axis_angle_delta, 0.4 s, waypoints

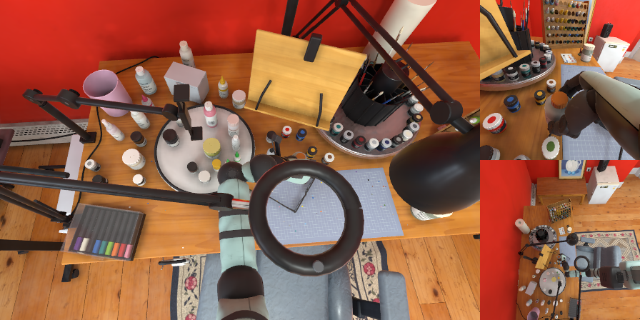R 516 -219 89, 47 -15 -87, -30 -95 0, 45, tips 15 16 124, 23 76 125, 5 77 125, -12 41 57, -27 38 53. Base. Camera 256 -4 813, 36 -3 -93, -8 -100 0

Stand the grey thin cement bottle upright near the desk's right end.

position: -1.2 1.9 1.5; rotation: -0.02 -0.02 1.00 16.6; gripper: 3.1; thumb: 0.1 1.3 -0.2; index: 0.0 -0.6 -0.1; middle: 0.0 -0.7 -0.2; ring: 0.0 0.1 -0.2; little: 0.0 0.1 -0.1
base: 0.0 0.0 0.0
